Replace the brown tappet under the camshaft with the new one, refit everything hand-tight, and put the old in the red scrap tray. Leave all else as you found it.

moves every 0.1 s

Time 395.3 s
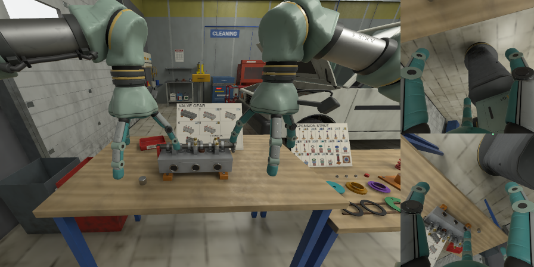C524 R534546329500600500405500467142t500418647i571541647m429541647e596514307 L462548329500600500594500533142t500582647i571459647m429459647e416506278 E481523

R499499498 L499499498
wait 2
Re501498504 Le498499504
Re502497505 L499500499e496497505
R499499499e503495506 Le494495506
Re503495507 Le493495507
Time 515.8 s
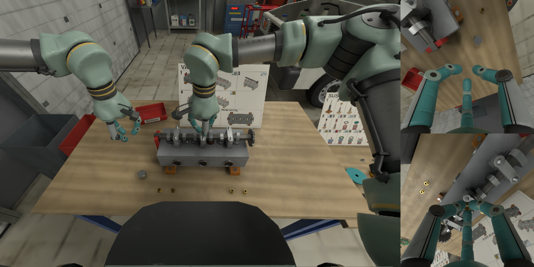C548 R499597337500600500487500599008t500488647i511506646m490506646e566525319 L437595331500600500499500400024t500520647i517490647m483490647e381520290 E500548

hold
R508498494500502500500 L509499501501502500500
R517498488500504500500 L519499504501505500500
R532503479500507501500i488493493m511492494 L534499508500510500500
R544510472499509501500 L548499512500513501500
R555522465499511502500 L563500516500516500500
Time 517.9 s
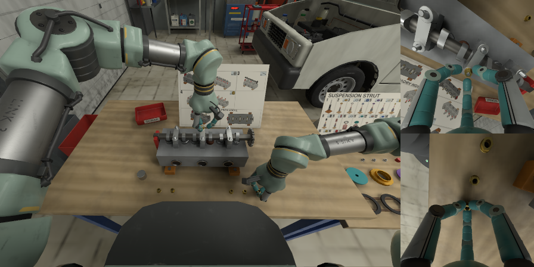C548 R551641303496600497526504596008t500488647i510506646m489506646e618556296 L499604350500600500449500414024t500520647i517490647m483490647e437527320 E500548

Rm511492493
hold
hold
R498499499 L498499499
R497499499 L497499499
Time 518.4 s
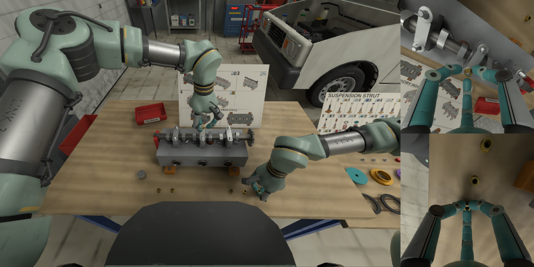C548 R551641303496600497526504596008t500488647i510506646m489506646e618556296 L499604350500600500449500414024t500520647i517490647m483490647e437527320 E500548

L496499499
hold
hold
hold
hold
Rt500505498i494496497m506496497 L500499499500497500500t500495500i495503500m505503500
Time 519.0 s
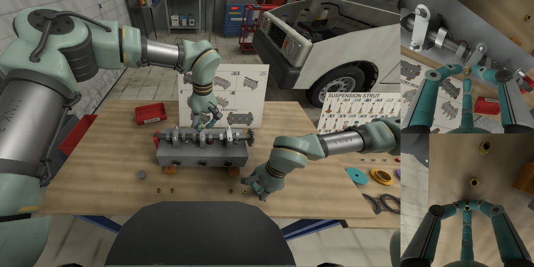C548 R550641303496600497526504596008t500488647i510506646m489506646e617556296 L498604350500600500449500414024t500520647i517490647m483490647e437527320 E500548

R499498499501499500500t500501500i499500500m501500500 L500499498500495500500
Rt500499500i501501500m499501500 L500499498500494500500t500495500i495503500
R499497499500498500500t500497500i502501500m497501500 L499499498500494500500t500495500i494503500m505503500
R499491499t500496499i503502499m497501499 L499498499500490500500t500495500i494503500m505503500
R499483500500500499500t500493499i506503499m494503499 L499498499500485500500t500499500i496502500m505503500
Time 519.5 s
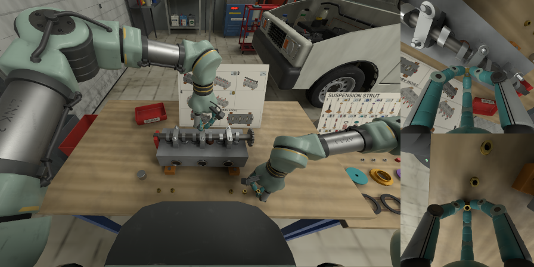C548 R550640303496600497525504597014t500485647i513507647m487507646e618556296 L499604350500600500457500410010t500513647i511494648m489493648e437527320 E500548

R500475500500507499500i505503500m496503500 L499499499500476500500t500494497i491505495m508505495
R500471502500516499500t500497500 L499499499500467500500t500487493i483509488m515509489
R502470504499531499500 L499499499500454500500t500482489i477512482m521513483
R503470507499546499500 L499498498500443500500i477511484m520512485
R504471509499556498500 L499498498501437500500i478511485
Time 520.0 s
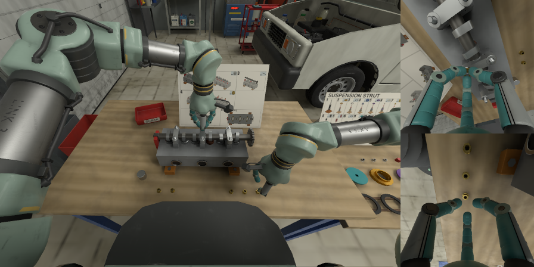C548 R551629305496600498554504584024t500480647i517510647m483510646e620551294 L499604350500600500510500401007t500512646i510495646m490494646e437527320 E500548

R505472511499561498500 L499498499501435500500t500484491
R506473512498563498500 L499498499500434499500m520513486
R506473513498564498500 L499498499500434499500e501501500
R507474513499564498500 L499498499500433499500
R507474514499563498500 L499498499500434500500
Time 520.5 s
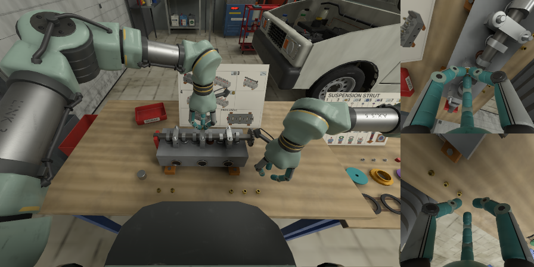C548 R554617310498600499600503506024t500480647i517510647m483510646e622549291 L499604350500600500589500454007t500512646i510495647m490494646e437527320 E500548

R507474514500563498500 L499498499500434500500
R507474515500564498500e501494499 L499498499500434500500
R507474515500564498500e498492501 L499498499500434500500
R507474515500564499500 L499498499500434500500
R507474514500562499500 L499498499501434500500
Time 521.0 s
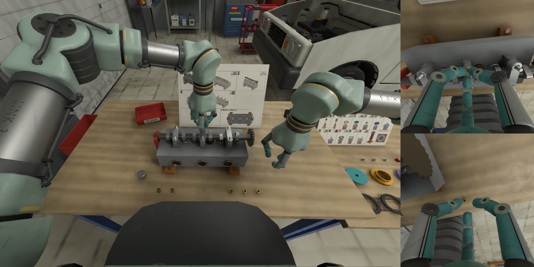C548 R558607317499600500562500422024t500480647i517510647m483510646e623547290 L499604350500600500587500549007t500512646i510495647m490494646e437528320 E500548

R507475514500559499500 L499498499501434500500
R506476512500548499500 L499498499500434500500
R504479510500534499500 L499498499500434499500
R502486506500519499500 L499498499500433499500
L499498499500433500500
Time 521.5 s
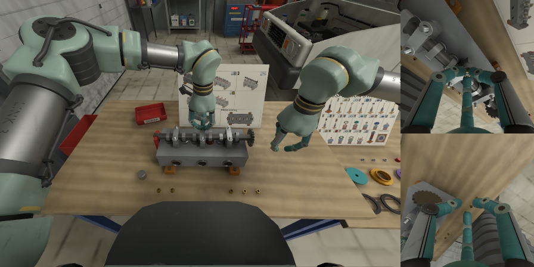C548 R561598323500600500501500400024t500480647i517510647m483510646e622545290 L499604350500600500507500600007t500512646i510495647m490494646e436529320 E500548

L499498499500434500500
L499498499500434500500
L499497499500434500500
L499498499500434500500
R499498499 L499498499500434500500
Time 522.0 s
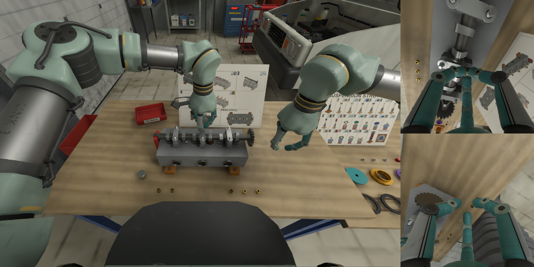C548 R561597323500600500499500400024t500480647i517510647m483510646e622544290 L499604350500600500420500560007t500512646i510495647m490494646e435531321 E500548

L499498499500434500500
L499498499500434500500
L499498499500437500500
L499498499501456500500
L499498499501477500500
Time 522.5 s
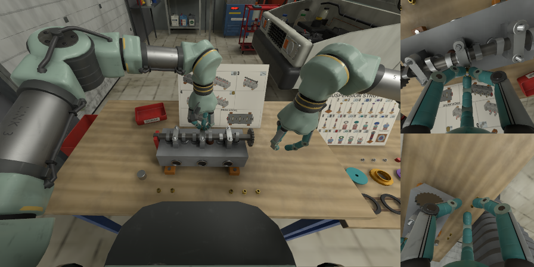C548 R561597323500600500499500400024t500480647i517510647m483510646e622544290 L499604350500600500404500473007t500512646i510495647m490494646e435533321 E500548

hold
hold
hold
L499498499500503500500t500488494i484509490m515510490
L499498499500507500500t500496498i494503497m505504497
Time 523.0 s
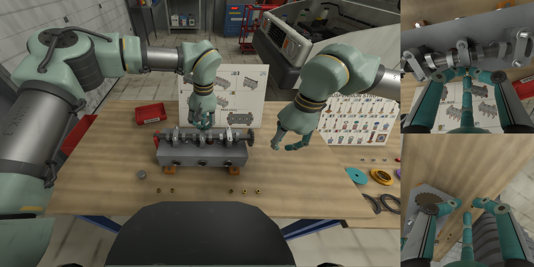C548 R561597323500600500499500400024t500480647i517510647m483510646e622544290 L499604350500600500405500468007t500512646i510495647m490494646e435533321 E500548

L499498499500516500500t500501500i501500500m499500500
L498498499500526500500t500502500i502499500m498499500
L498498499500542500500t500503500i503499500m498498500
L498498499500555500500t500504499i503498499m497497499
L499499498500565500500t500504500i504498499m496497500
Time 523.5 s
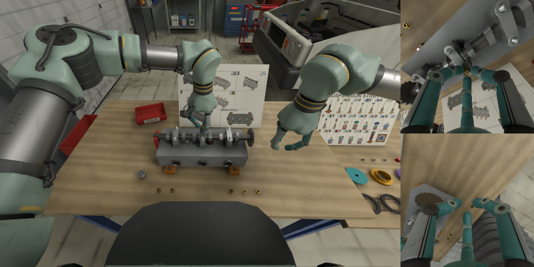C548 R561597323500600500499500400024t500480647i517510647m483510646e622544290 L498603350500600501402500522016t500517646i514492647m487492646e435532321 E500548

L499499498500568500500t500502500i504498499m497498500
L499499498500569500500i502499500
L499499499500569500500
L499499499500569500500
L499499499500569500500i499500500
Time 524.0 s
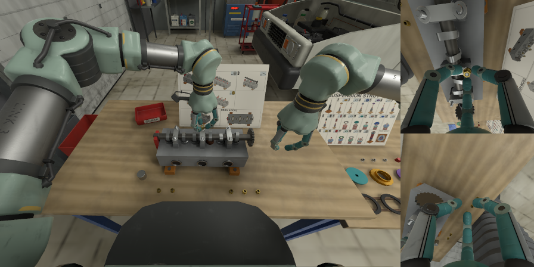C548 R561597323500600500499500400024t500480647i517510647m483510646e622544290 L498604350500600500469500595021t500518646i517491646m484491646e435530321 E500548

L499498498500569500500
L499498499500570500500
L499498498500570500500
L499499499500569500500
L499499498501569500500
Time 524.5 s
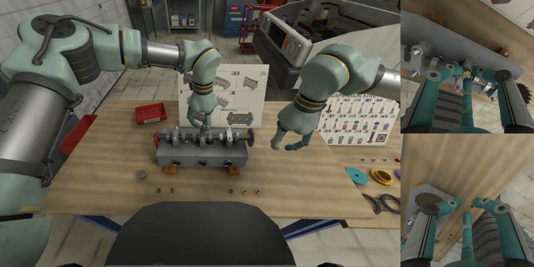C548 R561597323500600500499500400024t500480647i517510647m483510646e622544290 L499603350500600500567500575021t500518646i516491646m484491646e436528320 E500548

L499499499501569500500
L499499499500570500500
L499499499500569500500
L499498499500569500500
L499498498500569500500
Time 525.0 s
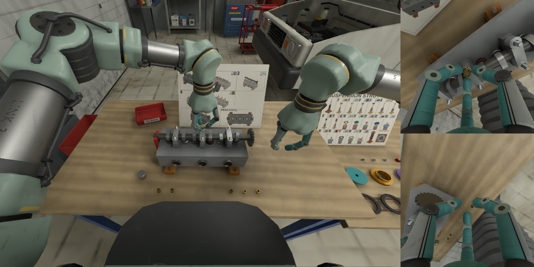C548 R561597323500600500499500400024t500480647i517510647m483510646e622544290 L499603350500600500598500480021t500518646i516491646m484491646e437527320 E500548

L498498498500569500500
L498499498500569500500
L499499499500569500500
L499499499500570500500
L499499499500570500500
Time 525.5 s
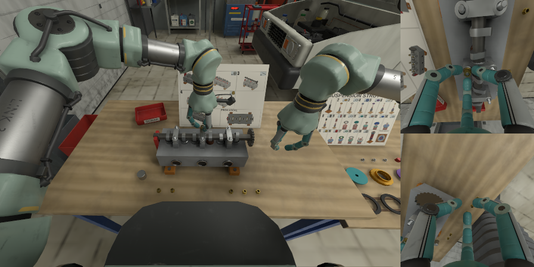C548 R561597323500600500499500400024t500480647i517510647m483510646e622544290 L498603350500600500532500405021t500518646i516491646m484491646e437526320 E500548

L499499499500566500500
L499499499500546500500
L499499499500524500500
hold
hold
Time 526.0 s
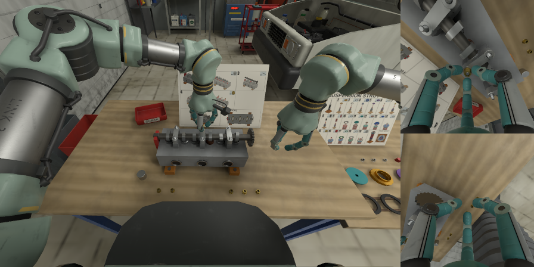C548 R561597323500600500499500400024t500480647i517510647m483510646e622544290 L498603350500600500482500402021t500518646i516491646m484491646e437526319 E500548

L499498498
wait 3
L500498498
hold
hold
L499499498500503500500t500495500i496502500m504502500
L499500498500505500500
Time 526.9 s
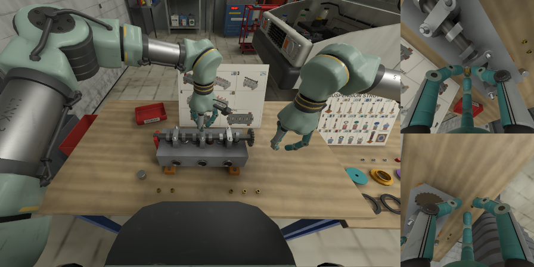C548 R561597323500600500499500400024t500480647i517510647m483510646e622544290 L499603350500600500480500402017t500516646i514491647m486491647e437526319 E500548

L499500498500498500500i496502500m504502500
L499500499500485500500t500495500i496503500m504503500
L499499499500468500500i496503500m500501500
L499499499500455499500t500501500i496503500m499500500
L499499499501444499500t500497498i497501498m504503498
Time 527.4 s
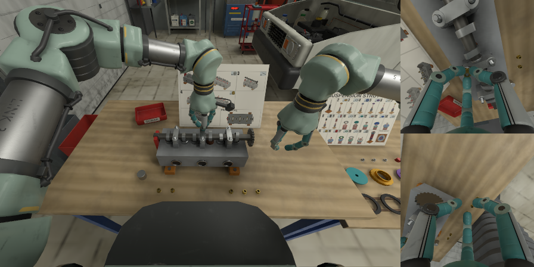C548 R561597323500600500499500400024t500480647i517510647m483510646e622544290 L499603350500600500517500401012t500513647i511494647m487492647e437526320 E500548

L498499499500438500500t500493496i493503495m510506495
L498499498500435500500t500489495i489505493m514509492
L498499498500434500500i488505493m513510492
L499498498500433500500i487505493
L499498498500433500500
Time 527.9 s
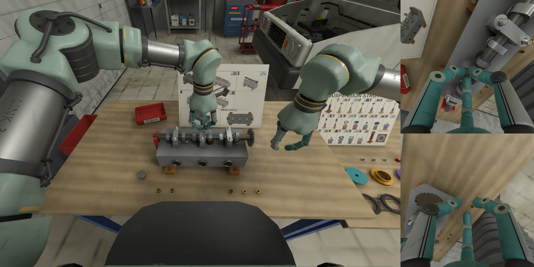C548 R561597323500600500499500400024t500480647i517510647m483510646e622544290 L499604350500600500591500459008t500511646i511494646m489493646e437527320 E500548

L499498498500433500500
L499498498500433500500
L499498498500433500500
L499498498500433500500
L499498497500433500500
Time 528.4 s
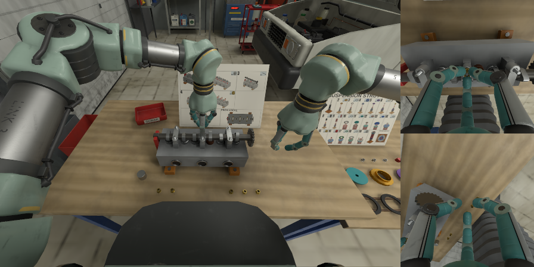C548 R561597323500600500499500400024t500480647i517510647m483510646e622544290 L499603350500600500584500555008t500511646i511494646m489493646e437528320 E500548

L499498497500433500500
L499498497500433500500
L499498497500433500500
L500498497500433500500m511507493
L500498498500434499500
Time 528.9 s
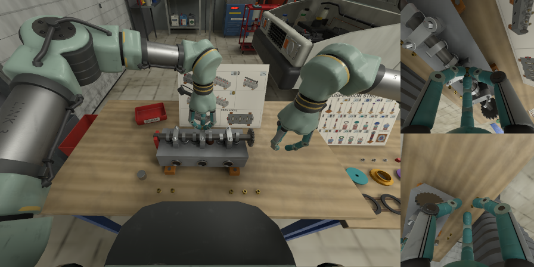C548 R561597323500600500499500400024t500480647i517510647m483510646e622544290 L499603350500600500498500600008t500512647i511494646m489494646e436529320 E500548

L500498498500434499500
L500498498500434500500
L500498498500433500500
L500498498500433500500
L500498498500433499500
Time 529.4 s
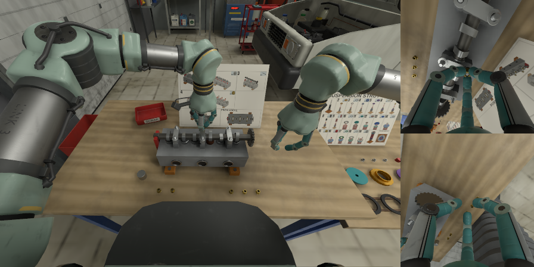C548 R561597323500600500499500400024t500480647i517510647m483510646e622544290 L499603350500600500415500553008t500512647i510494646m489494646e435531321 E500548

L500498498500433499500
L500498498500433500500
L500498499500437500500
L500498499500456500500
L500498499500477499500
